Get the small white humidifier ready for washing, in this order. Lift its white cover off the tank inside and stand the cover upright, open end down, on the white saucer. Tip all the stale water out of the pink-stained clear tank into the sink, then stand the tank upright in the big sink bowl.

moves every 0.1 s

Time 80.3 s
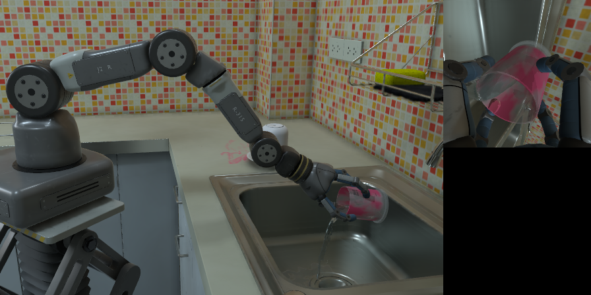C517 R572601473585552501543431442065t500458622i538500623m500536623r459500623e477521472

R501494499508504490500
R501493500507503489500
R500491500505502487500
R500489500504502486500
R500486500503501484500
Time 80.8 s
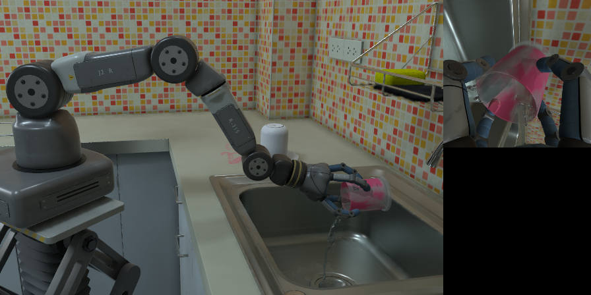C517 R574596473596529501522431431065t500458622i538500623m500536623r459500623e478524472

R499484499502501482500
R499485499502500483500
R499486499501500486500
R499489499500500489500
R499492500500500493500
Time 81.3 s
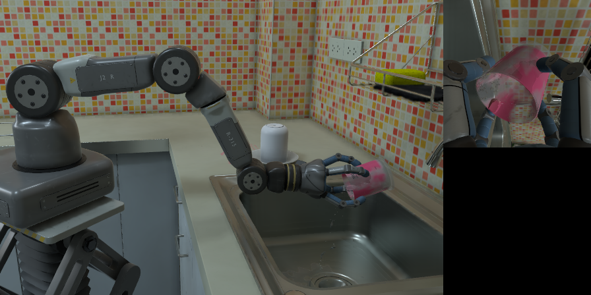C517 R574589473600504501504429430065t500458622i538500623m500536623r459500623e479529472

R499496500500500496500
hold
hold
hold
hold
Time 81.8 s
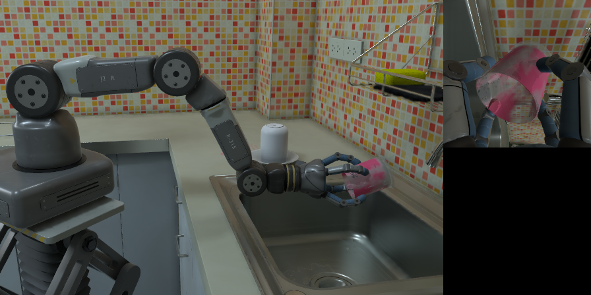C517 R574589473600502501502429430065t500458622i538500623m500536623r459500623e479530472

hold
hold
R499498500
hold
hold
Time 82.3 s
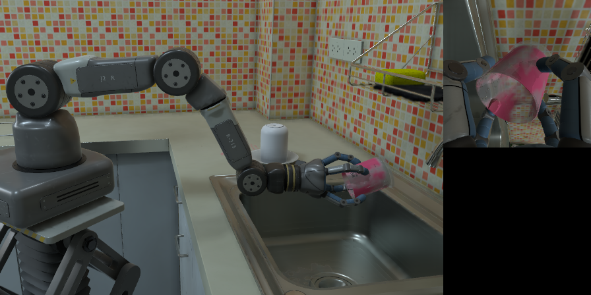C517 R574589473600502501502429430065t500458622i538500623m500536623r459500623e479530472

hold
R498498500498500502500
R497499501495501505500
R496499502492500508500
R495500503489498510500
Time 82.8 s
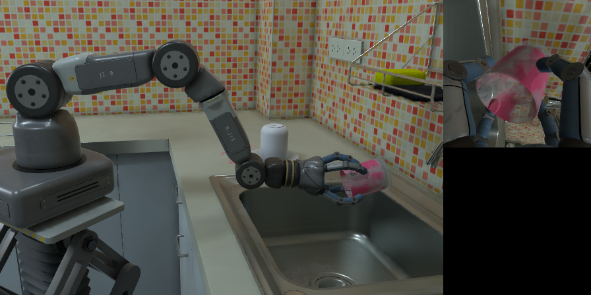C517 R573589474599511501509423437065t500458622i538500623m500536623r459500623e478526473

R494500504485497513500
R494500505482495516500
R493500507478492519500
R491501508475490521500
R491501508474487522500
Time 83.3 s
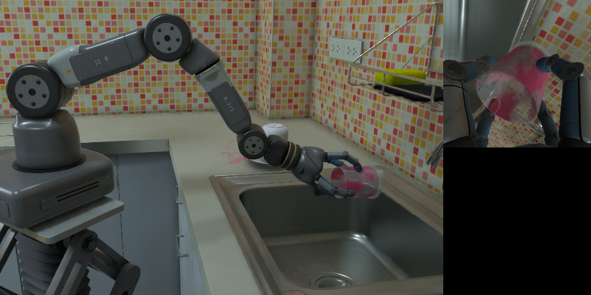C517 R569591478590543503543413474065t500458622i538500623m500536623r459500623e475514474

R491502508473484522500
R491503508473481521500
R491503508474479520500
R491503509475476518500
R491504509476474516500
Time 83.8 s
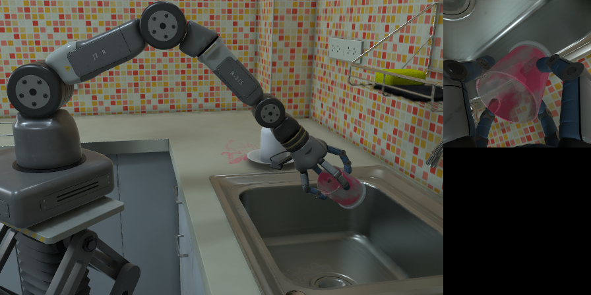C517 R564594482567574505568436536065t500458622i538500623m500536623r459500623e472508476

R490505508477472514500
R490506508478470513500
R491506509479468511500
R491507509480467508500
R491507508482466505500
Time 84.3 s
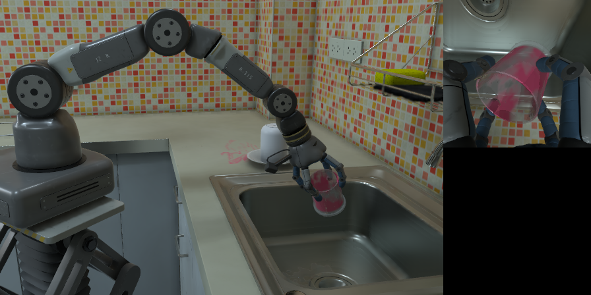C517 R559598487548588505540474588065t500458622i538500623m500536623r459500623e473512478

R491507507482466503500
R491507507483465502500
R492508508483465502500
R492508508484465501500
R492509507485466500500
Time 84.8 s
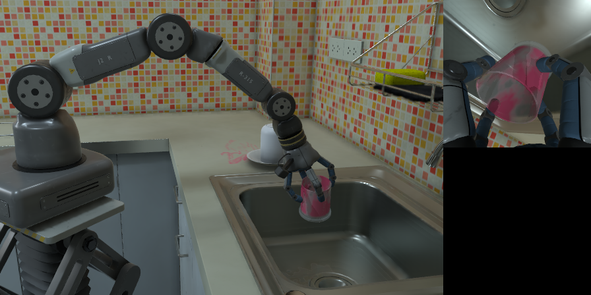C517 R555603491541591506478504597065t500458622i538500623m500536623r459500623e474514480

R493514505487469500500
R494520504488473500500
R496531503491479500500
R498540502494484500500
R499541500496490500500
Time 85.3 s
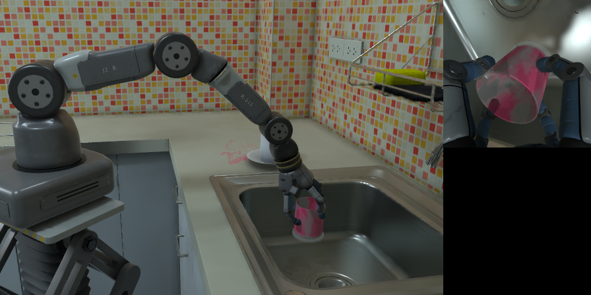C517 R553620494538592506441519578065t500458622i538500623m500536623r459500623e477523482

R499535499498495499500
R499526500
R499518500
R499509499
R499502499500500500500
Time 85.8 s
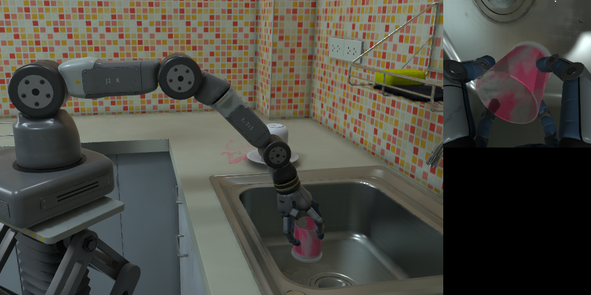C517 R552631493539592506439521576065t500458622i538500623m500536623r459500623e478534482

hold
hold
hold
R500501500
R500503500
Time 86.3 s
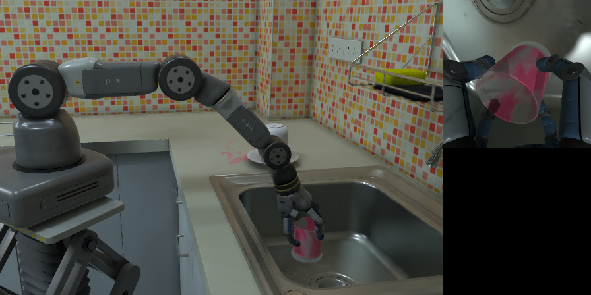C517 R552631494538592506439521576065t500458622i538500623m500536623r459500623e478534482

R499504499
R499504499
R499505499
R499505500
R499504500
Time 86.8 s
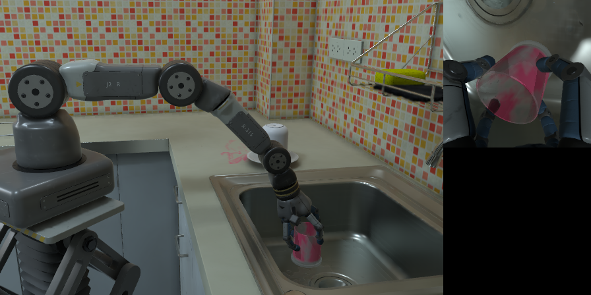C517 R552634494539592506439521576065t500458622i538500623m500536623r459500623e478537482

R499504499
R499498499
hold
hold
hold
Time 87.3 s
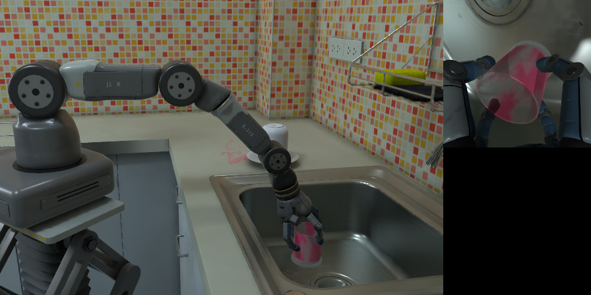C517 R552634493538592506439521576065t500459622i538500623m500536623r459500623e478537482

hold
hold
Rt500507499i488500497m500488497r514500498
Rt500499500i499500500m500499500r501500500
Rt500498500i502500500m500502500r498500500
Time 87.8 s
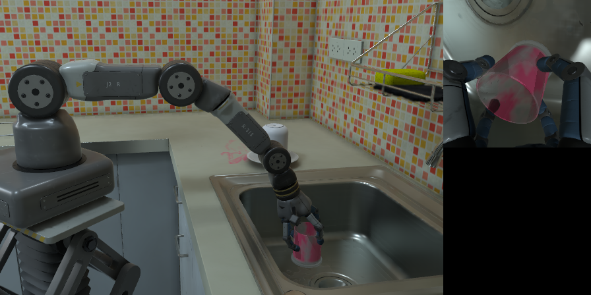C517 R552634493538592506439521576067t500457623i539500623m500538623r458500623e478537482

Rt500496500i504500500m500504500r496500500
Rt500490500i512500500m500514500r490500500
Rt500489501i515500500m500516500r488500500
Rt500494501i511500500m500512500r492500500
Ri505500500r497500500
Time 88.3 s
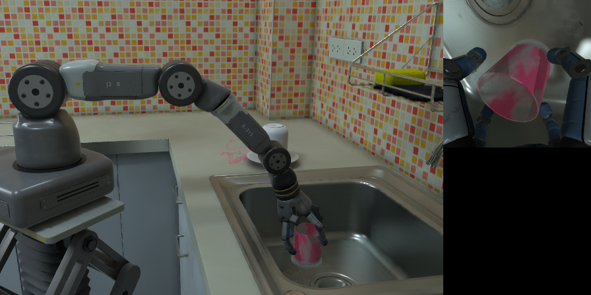C517 R552634493538592506439521576093t500447623i553500623m500552624r447500623e478537482

Rm500501500
hold
R499495499t500492500i508500500m500508500r493500500
R498488499
R497478499
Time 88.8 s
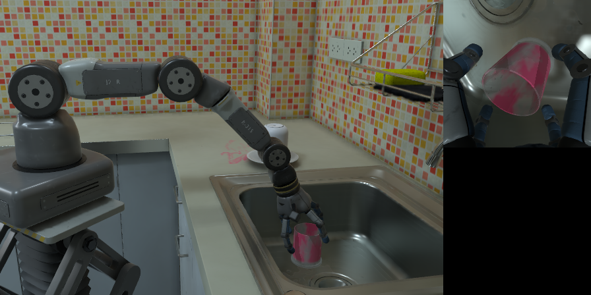C517 R552631493538592506439521576105t500441624i559500624m500559624r441500624e478535482

R495468499
R493461499500500499500
R491458499500500498500
R489456498500500497500
R487452497501500496500
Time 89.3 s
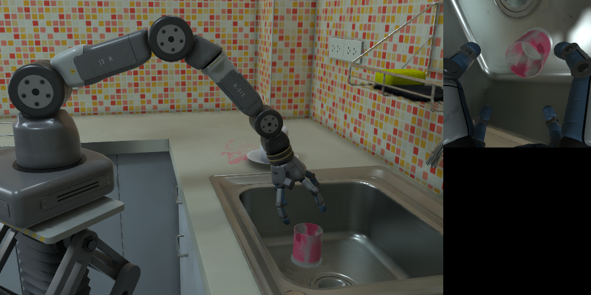C517 R548610493542590506439523576108t500439624i561500623m500561624r440500623e474515481

R484450497501500495500
R482450497501500494500r499500500
R483453497501500494500
R485459497501500494500
R489467498501500495500
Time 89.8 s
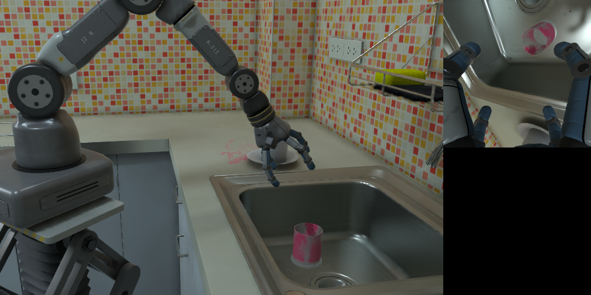C517 R540585492552585508442528577108t500439624i561500623m500561624r439500623e461492479

R492477499500500497500
R495486499500500499500
hold
hold
hold
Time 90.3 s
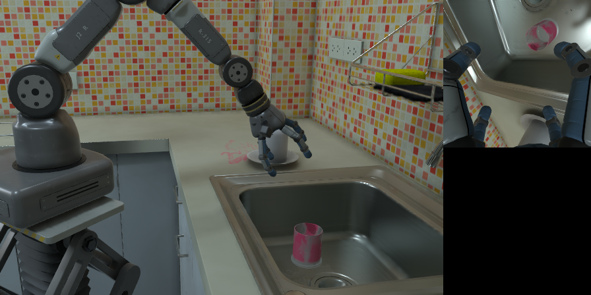C517 R539581491554584508443529577108t500439624i561500623m500561624r439500623e456488479

hold
hold
hold
hold
hold
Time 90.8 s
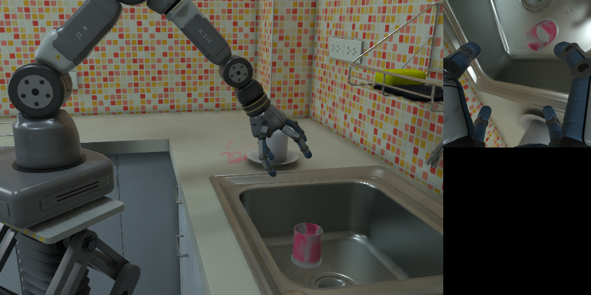C517 R539581491554584508443529577108t500439624i561500623m500561624r439500623e456488479

hold
hold
hold
hold
hold
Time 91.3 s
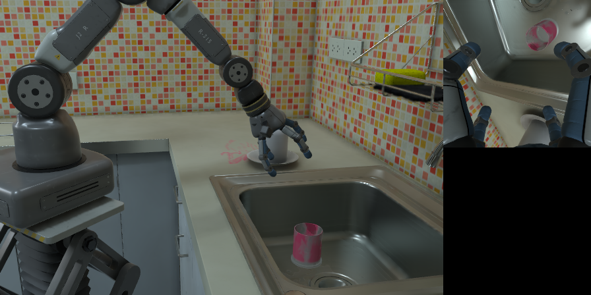C517 R539581491554584508443529577108t500439624i561500623m500561624r439500623e456488479

hold
hold
hold
hold
hold
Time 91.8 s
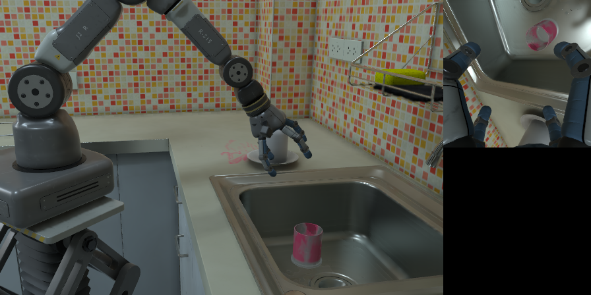C517 R539581491554584508443529577108t500439624i561500623m500561624r439500623e456488479

done
